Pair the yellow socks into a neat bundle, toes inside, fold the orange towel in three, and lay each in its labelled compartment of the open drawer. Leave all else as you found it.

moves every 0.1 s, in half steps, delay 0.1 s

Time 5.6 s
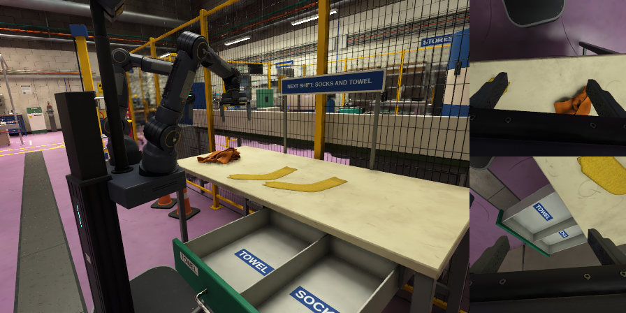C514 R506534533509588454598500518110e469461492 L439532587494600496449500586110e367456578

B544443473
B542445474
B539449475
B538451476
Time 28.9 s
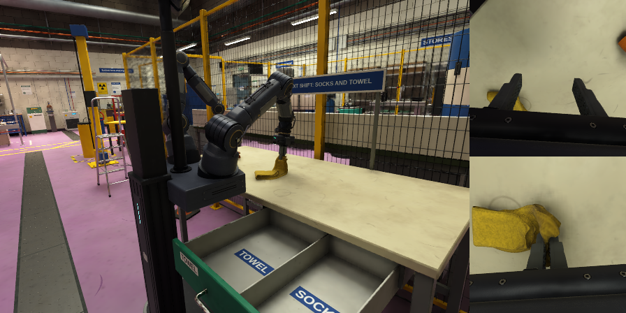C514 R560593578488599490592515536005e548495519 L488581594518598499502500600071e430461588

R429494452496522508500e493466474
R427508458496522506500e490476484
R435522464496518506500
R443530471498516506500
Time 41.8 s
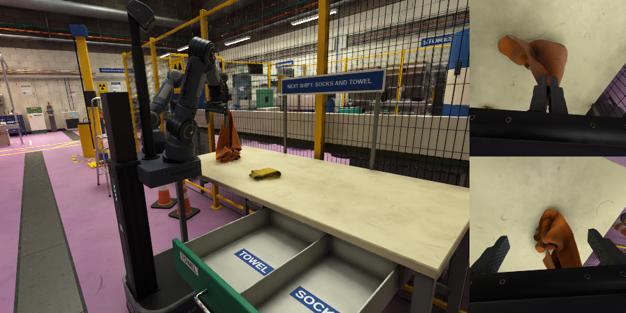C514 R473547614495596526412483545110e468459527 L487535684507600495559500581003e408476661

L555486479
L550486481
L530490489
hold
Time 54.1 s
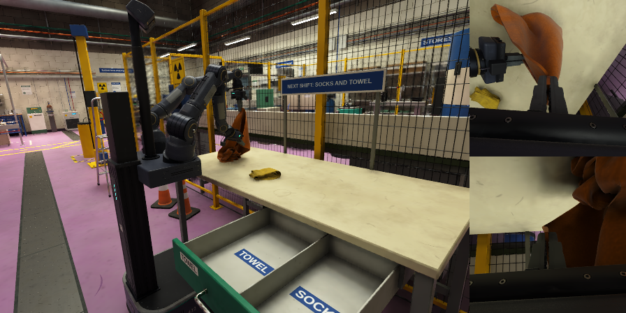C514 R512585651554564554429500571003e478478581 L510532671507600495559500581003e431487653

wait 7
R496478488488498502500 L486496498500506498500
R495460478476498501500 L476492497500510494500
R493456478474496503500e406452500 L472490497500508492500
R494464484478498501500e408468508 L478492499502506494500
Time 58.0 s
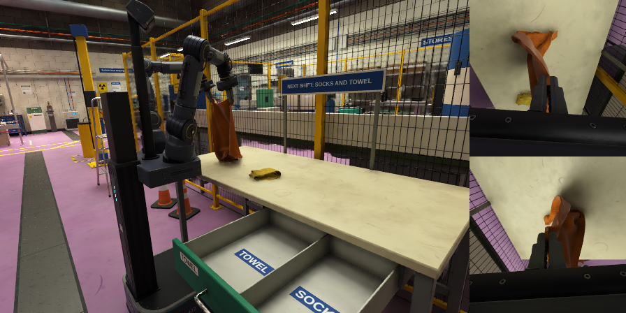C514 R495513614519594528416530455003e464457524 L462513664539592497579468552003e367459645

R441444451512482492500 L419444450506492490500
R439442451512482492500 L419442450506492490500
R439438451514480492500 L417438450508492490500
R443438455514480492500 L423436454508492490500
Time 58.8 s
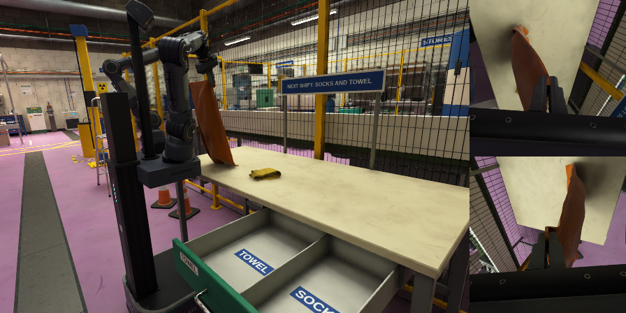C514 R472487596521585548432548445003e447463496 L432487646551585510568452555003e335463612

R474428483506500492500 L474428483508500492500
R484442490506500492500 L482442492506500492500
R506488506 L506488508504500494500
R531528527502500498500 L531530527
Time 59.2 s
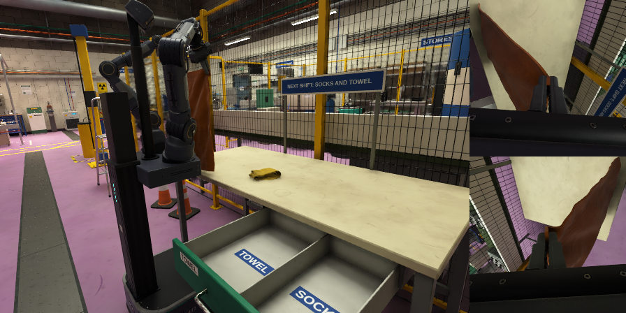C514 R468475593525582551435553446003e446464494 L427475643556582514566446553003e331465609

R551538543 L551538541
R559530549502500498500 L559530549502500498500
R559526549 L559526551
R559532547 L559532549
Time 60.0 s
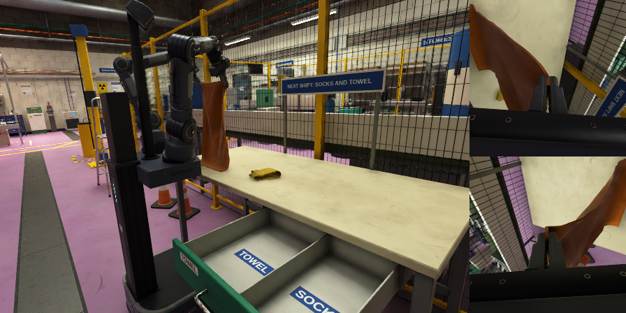C514 R491492612527580553436556448003e453459506 L451492662558580515565444552003e344459623

R555570545 L555570547
R555572545 L553572545
R553574543 L551574543500500500500
R551578543500500500500 L551578543
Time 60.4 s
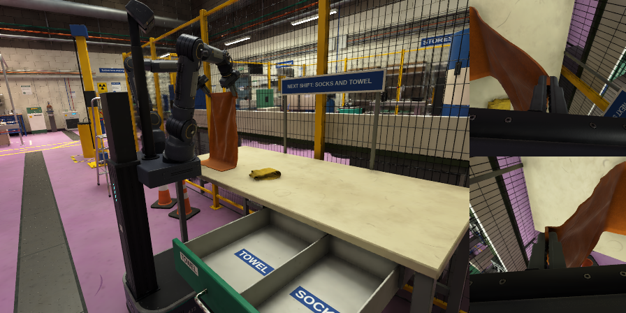C514 R504507622527580553436556448003e459458516 L463507672558580516564444552003e354458634

R551580541 L553580543500500500500
R551578543500500500500 L551580543500500500500
R551578541500500500500 L551578543500500500500
R551580543500500502500 L551580541500500500500
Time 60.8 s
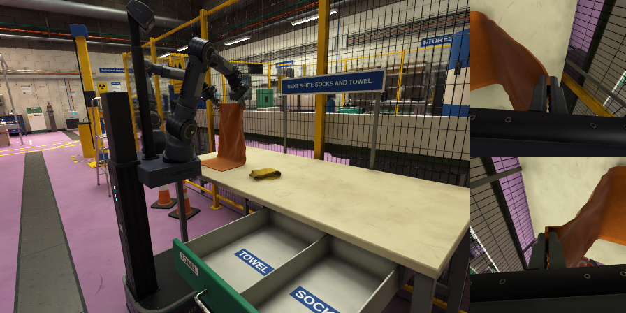C514 R515524632526581553436555447003e468458529 L474525681557581515565445552003e367460646

R553582543 L553582541498500502500
R553582543498500500500 L553580543e567538564
R553580541498500500500 L553580543e567544560
R551578541 L549580543500500500500e565548552
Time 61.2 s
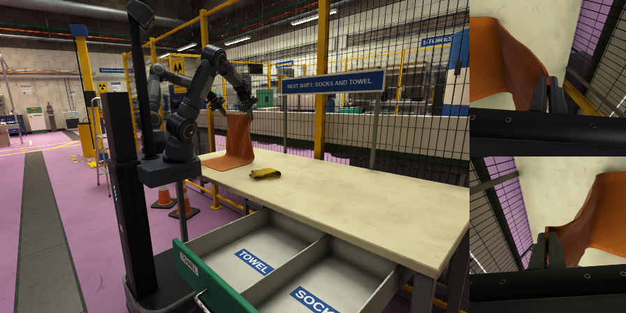C514 R527542641525582552435554446003e479464543 L486542691556582513566446553003e381466659

R551580541500500500500 L551580541e567552548
R545572537 L545570537e561550541
R526540521500500500500 L526540521500498500500e535530523
R506508504
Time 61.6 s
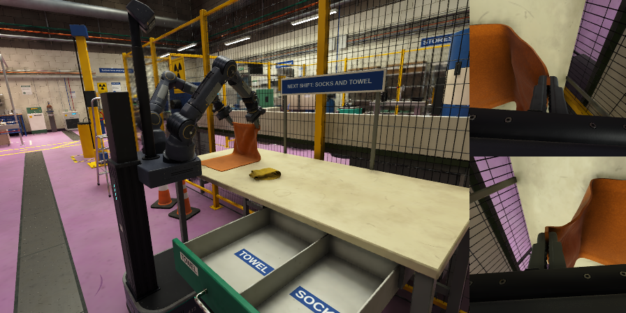C514 R537558649524582551434553446003e490473555 L496558699555582513566447553003e394477669

L496494498
hold
R500500500
hold
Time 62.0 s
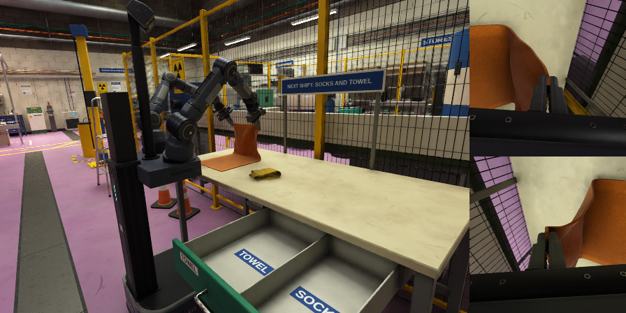C514 R537558649525582551434553446003e491474556 L496558699555582513566447554003e396478670

L500498498
L500498498
hold
hold
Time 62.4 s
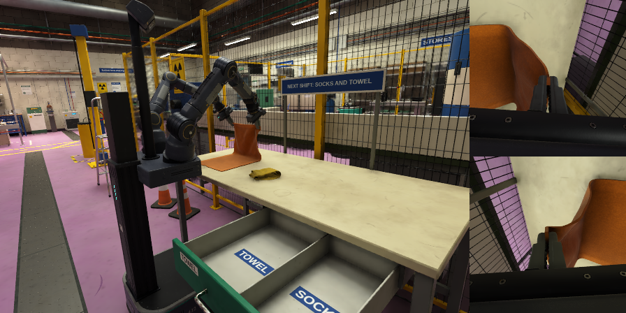C514 R537558650525582551434553446003e491475557 L497558699555582513566447554003e396478670

hold
hold
hold
hold
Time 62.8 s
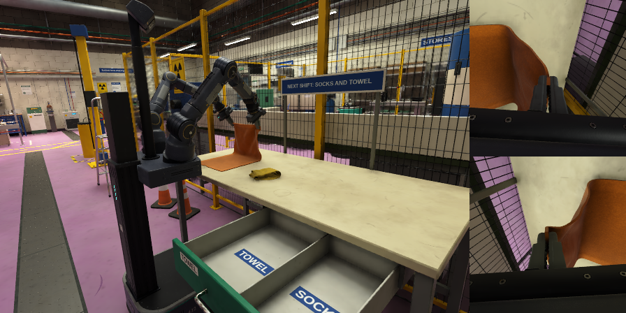C514 R537558650524582551434553446003e491475557 L497558699555582513566447554003e396478670

hold
hold
hold
hold
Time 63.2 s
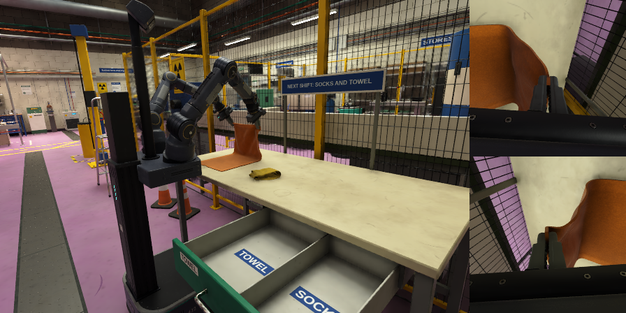C514 R537558650524582551434553446003e491475557 L497558699555582513566447554003e396478670

hold
hold
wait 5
R508534504500502498500 L508534506502498500500
R518570508500502496500 L516570510504498500500
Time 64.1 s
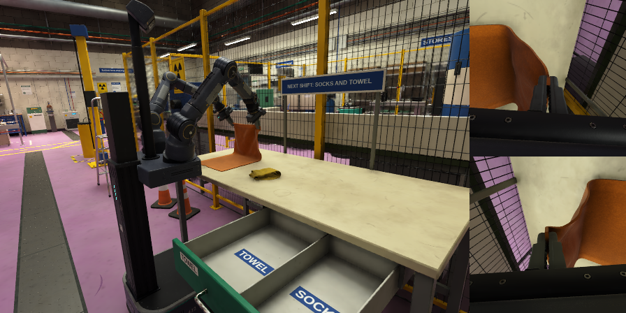C514 R537559650525582551434553446003e491475557 L497559699555582514566447554003e396478670

R514590506498502494500 L512592506506496502500
R502584494496502494500 L498584496506496502500
R479574477494504496500 L477574477506496504500
R463564465494504498500 L459564467504496506500
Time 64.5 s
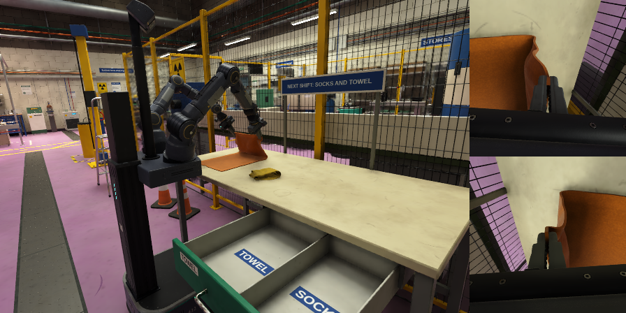C514 R539577650528583549435554446003e494480565 L498577700553583518565446554003e404483671

R455562459494504498500 L451560461504494506500
R453560459492504498500 L451560461504494506500
R459550463492502500500 L455552465502496508500
R463544465494502500500 L459544467500498508500
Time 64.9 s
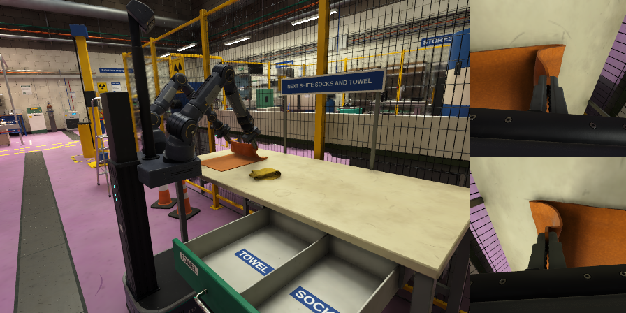C514 R531589643530584544434552446003e487479573 L490589693550584521566448554003e412480664

R465542467494502502500 L463540469500498506500
R465538469494502502500 L463540471500498506500
R465538469494500502500 L465538469500498506500
R467538467494500502500 L463538469500498506500
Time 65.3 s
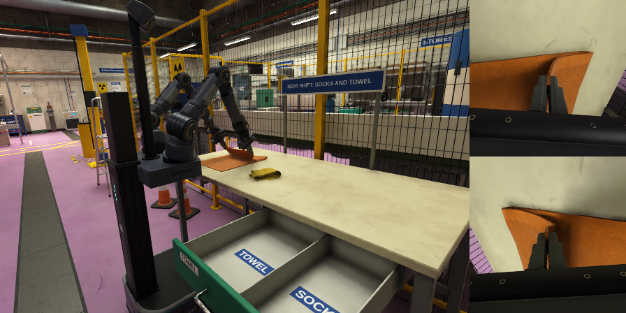C514 R523599635530587540433548444003e482480580 L481599686544587522567452556003e419480657

R467540467494502502500 L463538471500496506500
R469536471494502500500 L467536473498498506500
R478524481 L476524481
hold
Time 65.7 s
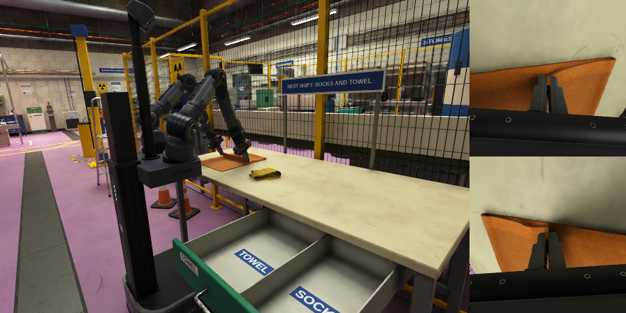C514 R516607630530589536432546443003e477482587 L474607681541589522569455557003e427482650

hold
R498498498500500502500
hold
hold
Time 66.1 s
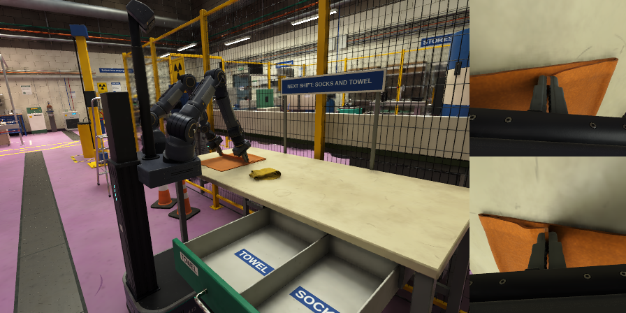C514 R516608629529589536431545443003e476483588 L473608680541589522569455557003e428482649

hold
hold
hold
L498498496
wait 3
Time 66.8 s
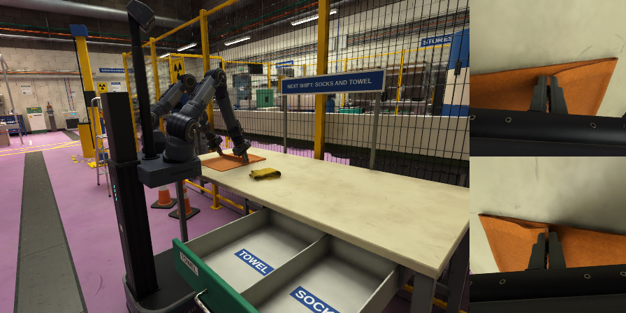C514 R516607629529589536431545443003e477483588 L473607680541589522569455557003e428482649

R498498498500500500537 L498500498500500500537
hold
hold
hold
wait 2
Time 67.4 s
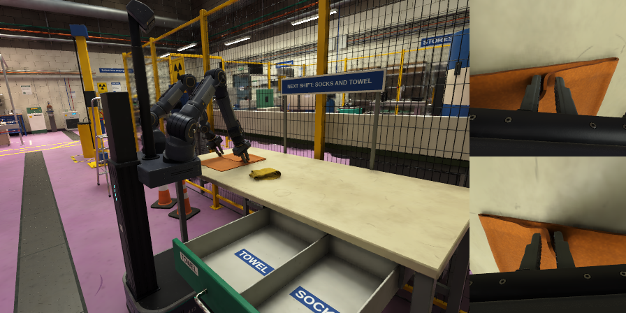C514 R516607629529589536431545443025e476483588 L473608680541589522569455557026e428482649

hold
hold
R486484488492500508500 L486484488494498510500
R465452469475502521500 L465452469483496530500
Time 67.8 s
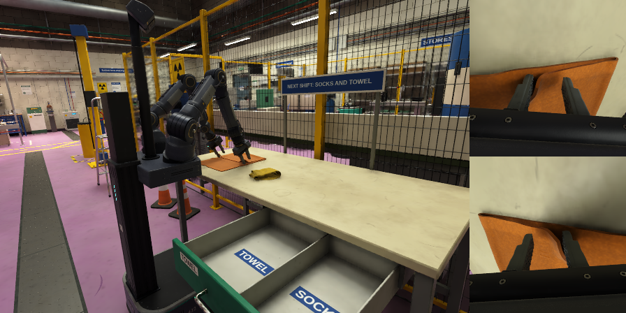C514 R516607629529589536431545443040e477483588 L473607680541589522569455557040e428482649

R439432451467502527508 L441432451479498538508e393450544
R416442434471502521500 L420442430483500530500
R400466422480502514514 L406466412487500522514
R392476417484500512500 L402474408492500518500
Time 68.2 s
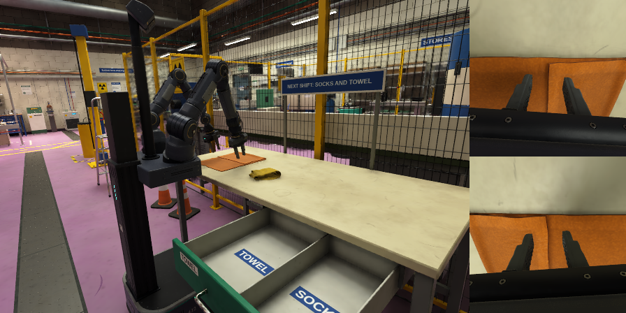C514 R507598622516597520426525438040e479473572 L464598673523597513574475562042e411473654

R394478417486500512506 L402476410492500516506
R392478415486502510500e449460463 L400476408492500516500
R410480428488502508500e455470469 L416482422494498514500
R447490459e476484481 L451490455
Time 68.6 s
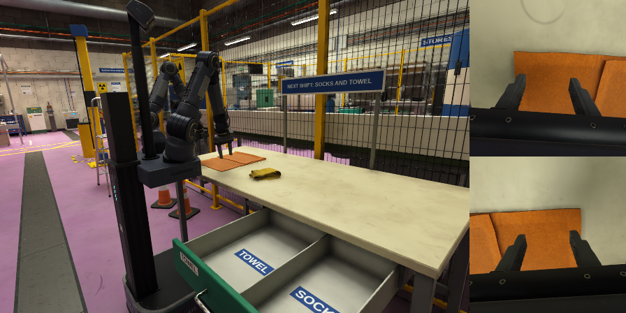C514 R482592603508599508423511437060e469464564 L441592652509599506577489563060e401464646

R484498486e496496494 L484498486
Re504500500
hold
hold
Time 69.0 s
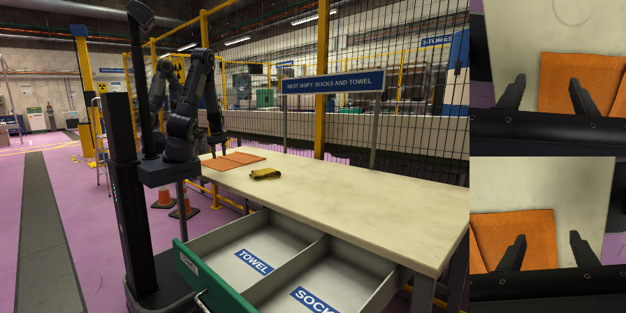C514 R475591598506600505423507436060e465462562 L435591647505600504577493564060e398462644

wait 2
R498498500
hold
R498500500
hold
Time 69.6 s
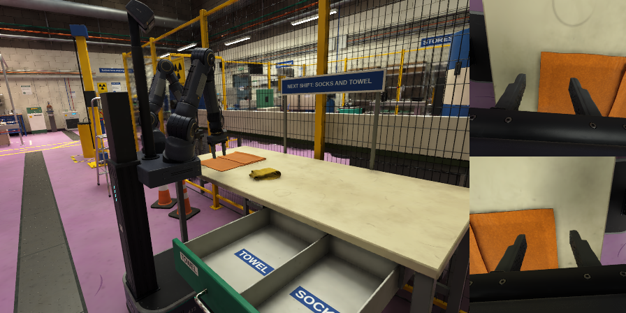C514 R475591598506600505423507436060e466462562 L435591647505600504577493564060e398462644

hold
R500524500500500500497 L500524498500500500497
R502550500500500500494 L500550500500500500494
R504564502 L500564502
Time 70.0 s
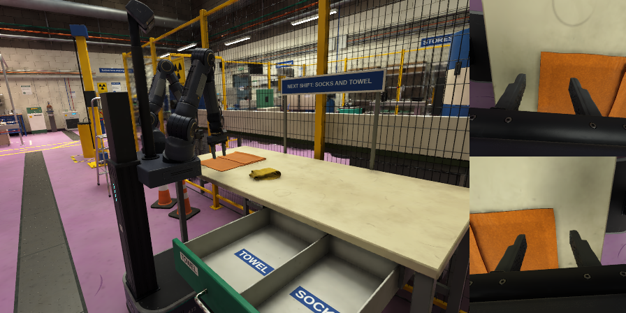C514 R475591599506600505423507436060e466463564 L435591647506600504577493564060e400462644

R502562502500500500492 L500562500500500500492
R500554498 L498554498
R500546498 L500544498
R500536500 L500536498
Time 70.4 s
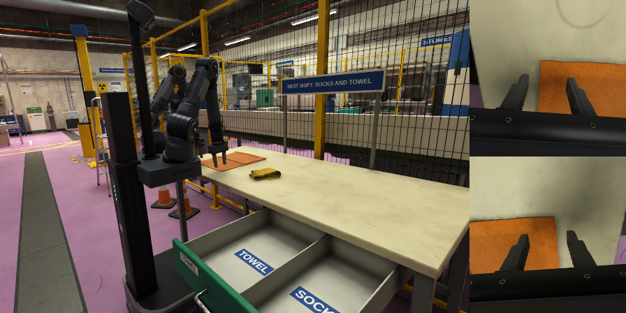C514 R476606599505600504423507436052e468471579 L435606647505600504577494564052e417470643

R498528500500500500487 L500528500500500500487
R500516500 L500516500
R504504502500500500487 L502504502500500498487
R506502504 L504502504
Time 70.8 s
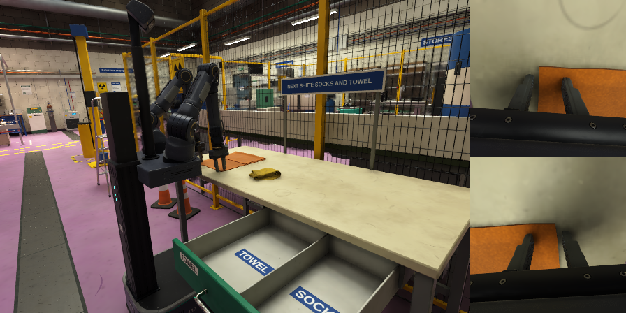C514 R476611599505600504423507437039e468476585 L436611647505600504577494564039e425475642

R504502502500498500490 L504502504500500502490
R506502504500500500490 L504502504500500502490
R504502502500500500491 L504502504500500500491
R506502504500500500492 L506504506500500500492
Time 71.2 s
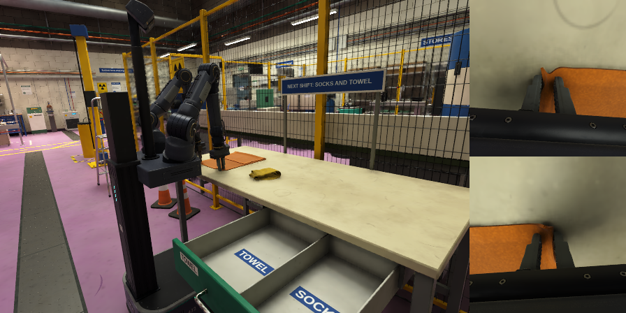C514 R477611600506600505423507436017e469476585 L437611648505600504577493564017e424475643

R504504502500500500495 L502504504500500502495
R504504502500500502495
L500504502
hold
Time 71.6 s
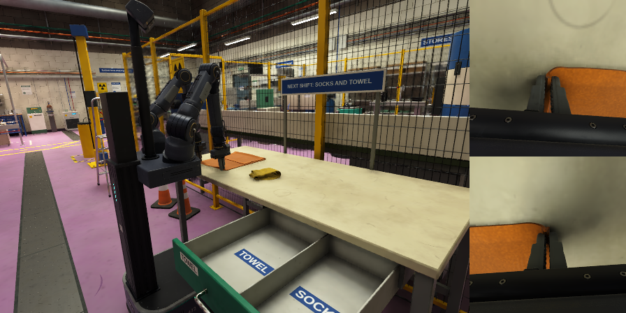C514 R478611601505600505423507436004e471476584 L438611649505600504577493563008e424475644

hold
R500504498500500498490
hold
R498504498498500500500
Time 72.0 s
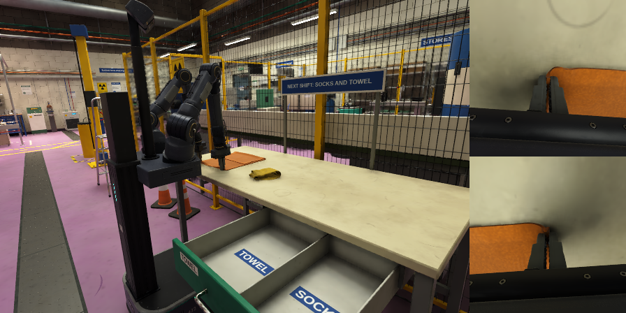C514 R479611601505600505423507436004e471476584 L438611649506600504577493563004e424475644

hold
hold
R510468508 L510468510
R520434518 L522434519
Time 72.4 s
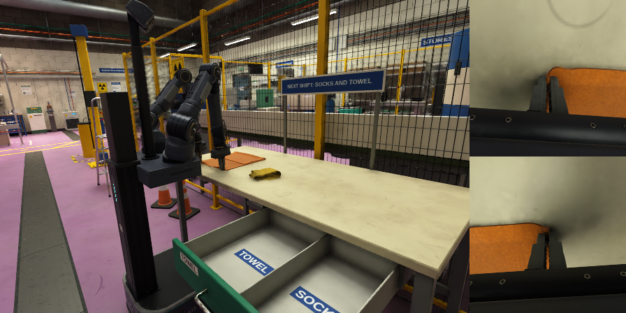C514 R479611601505600505423507436004e471476584 L438611649506600504577493563004e424475644

R527416527 L529416525
R531416529e506464428 L533416527
R543422537502500498500e505476446 L545422537502500498500
R553434545504500496500e509488466 L555434545502500496500
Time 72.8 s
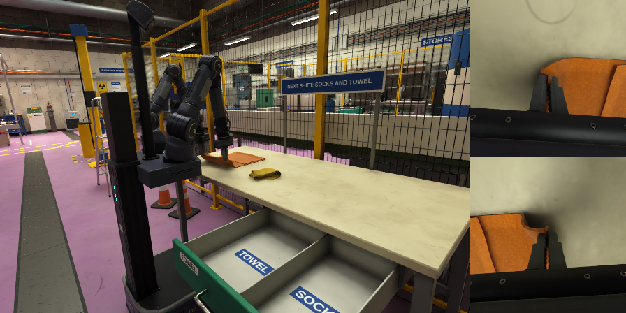C514 R484596606505600504423507436003e473468569 L444596654505600504577493563003e405468650

R565442556504500496500e514498482 L567442556504500496500
R571452560504500496500 L571452560504498496500
R573464562504500494500 L573464562504498494500
R575478562504500494500 L573478562504500494500
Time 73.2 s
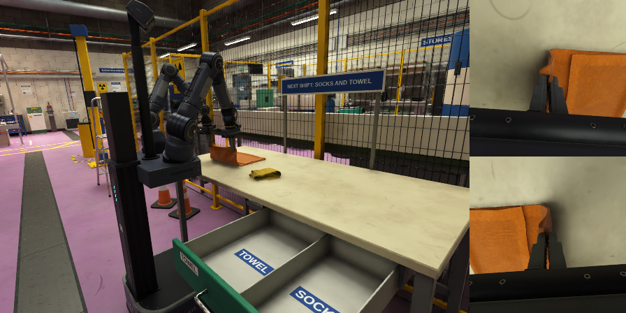C514 R497584618508599507424510436003e476467564 L458584665508599506577490564003e401467653

R575494564506500492500 L575494564506500492500
R573508562506500492500 L573508560508500492500
R571520560508500492500 L569520558508500492500
R569530558508502492500 L569530558506500492500
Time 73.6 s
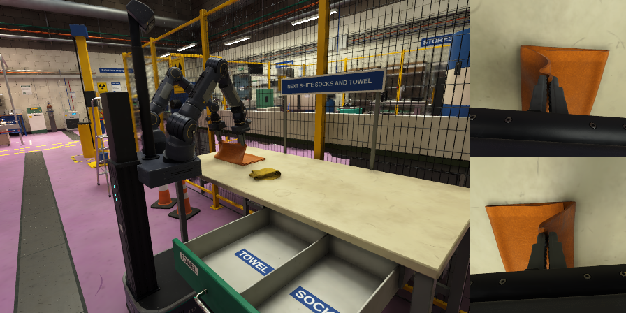C514 R513582631512599510424515436003e481473570 L474582678512599510576484563003e408473657

R563536553508500492500 L565536554506500492500
R559542549506500492500 L559542551506500492500
R547542539504500494500 L547542539506500494500
R533542529504500496500 L535542529504500496500
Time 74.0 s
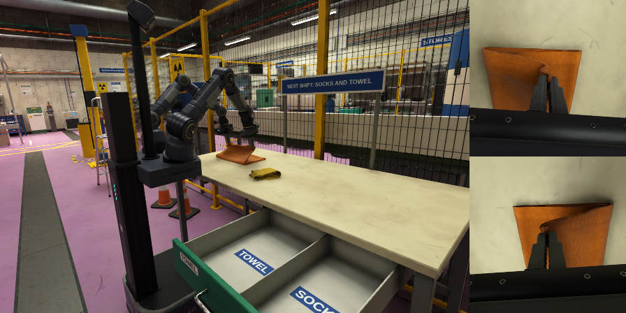C514 R526588641516598514425521437003e488484579 L486588688516598513575479563003e418484662

R527542523504500496500 L525542523504500496500
R524546521 L524546521
R524548521502500496500 L524548521
R522546517502500496513 L522546519502500498513
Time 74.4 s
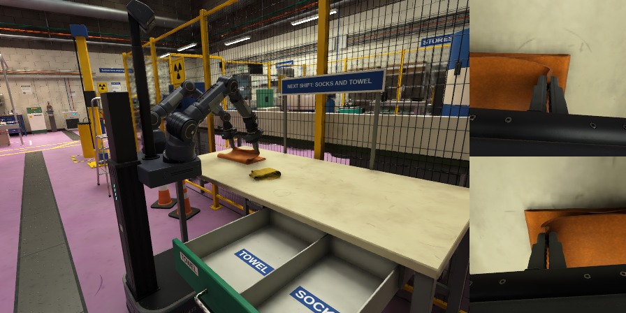C514 R534599648518597516425524438003e492494584 L494599695519597516575476562003e425493665

R514528510502500498500 L512528510
hold
hold
L498496498500500498500
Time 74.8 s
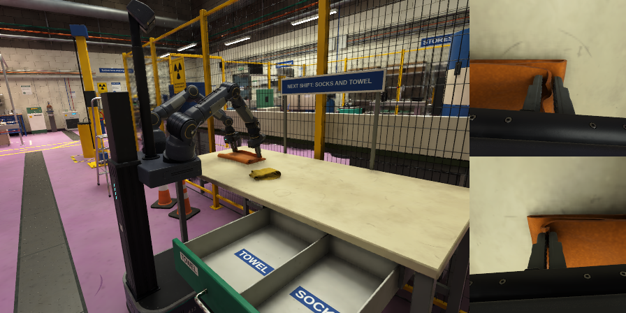C514 R537605651519597517426526438003e494500587 L497606698519597516575475562016e429499667

hold
R500498500500500500516 L502498500500500500516
R514494510 L514494510
R527490523500500500515 L529490523500500500515
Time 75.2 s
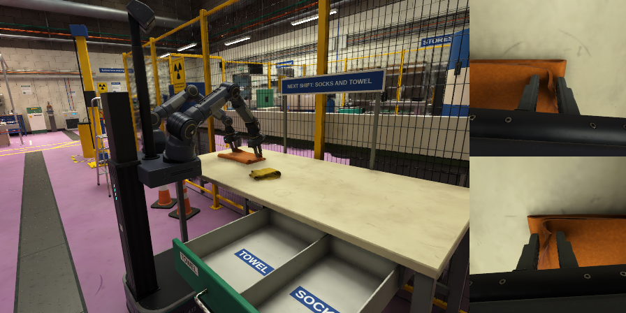C514 R537605651520597517426526438030e494500587 L498605698520597516574474562030e428499667

R535490529 L535488531
R537488533500500500511 L537490531500500500511
R539490535 L539490533
R537492531 L537492531
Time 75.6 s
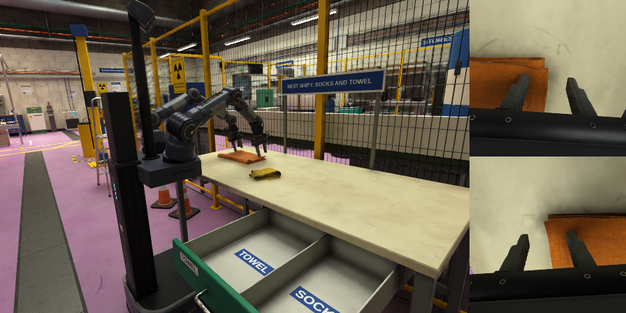C514 R544603657519597516426525438056e496507589 L505603704520597516574475562056e431505668

R522496519 L522494519
L506496504
R498496498
hold
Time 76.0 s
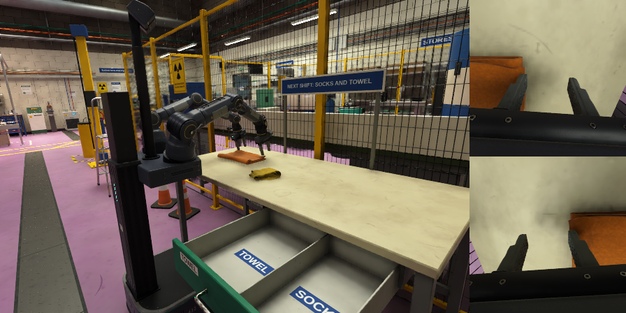C514 R550603661519597516426525438056e497514592 L510603708520597516575475562056e434512668

R496494496500502500500 L494494496500498500500
R478466479498508506500 L478466483494492504500
R463438465494518512503 L461438469488482508503
R459440461496538516500 L457442465484462506500
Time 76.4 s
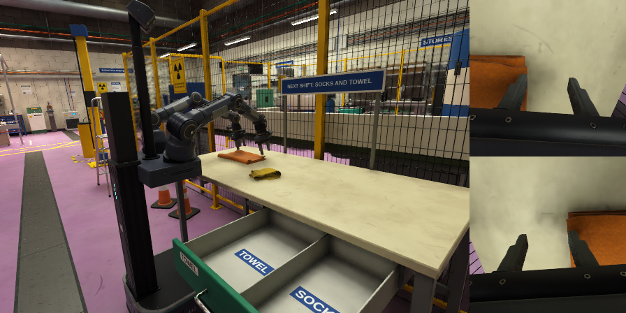C514 R549602660519597516425525439056e497511591 L509602708519597516574475563056e433509668

R465470467500556520505 L463470471482444504505
R471490471502566520500 L469492475482434504500
R473494473502566518500 L469494475482434502507
R469492471502568518500 L467492471480432502500
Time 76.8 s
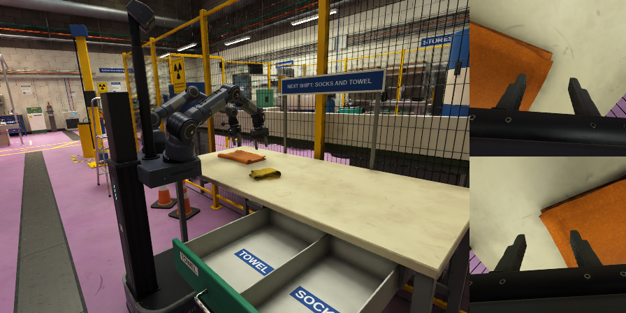C514 R541592653510599510405512471061e494502588 L501593701511599508546488588061e430500666

R469492469502568520504 L465490473480432502500
R467492471502568520500 L467492473482432502500
R469494471502568518500 L467494473482432502505
R469492473502566518500 L469494473482434502500
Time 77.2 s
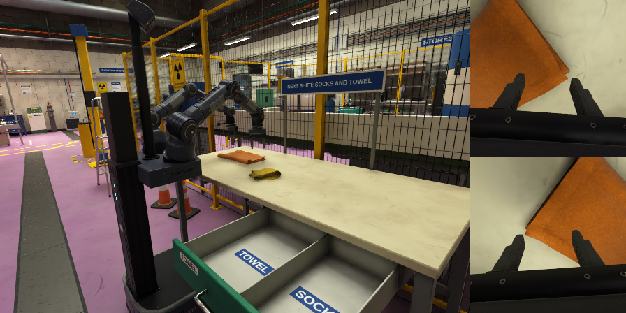C514 R534591647500600508402499520065e493496586 L494591696508600499498501600063e427495665

R469492473502566518505 L469492473482434502500
R469492473502566520500e490478490 L469492473480434502500e488478492
R471494473502562518500 L471492475482438502500e488480492
R482496484500538512500 L482494484490462502500
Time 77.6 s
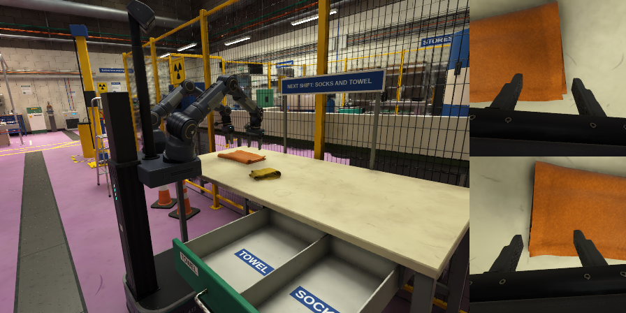C514 R528590642492599512424486564070e491490582 L487590690510599490451514586068e423490664

R492498494500514504500 L492498494496486500500
hold
L500498500500500500500
hold
